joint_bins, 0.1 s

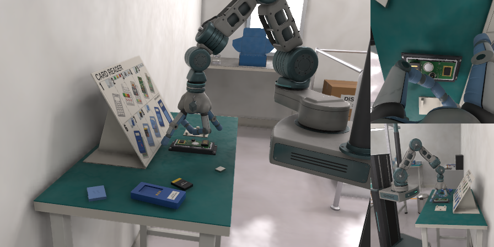R joints 38 -84 24 120 0 35 64, 426 137 36, 1 0 -100, 95 -32 1, 0, tips 0 -7 128, 118 0 143, 0 9 128, -121 0 141. Torso joints 574. Base. Camera -95 1029 429, 50 -81 -32, -84 -54 3

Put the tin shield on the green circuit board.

128 128 126 128 128 129 129 1 128 127 128 128 128 128 128 128 128 128 128 128 128 128 128 128
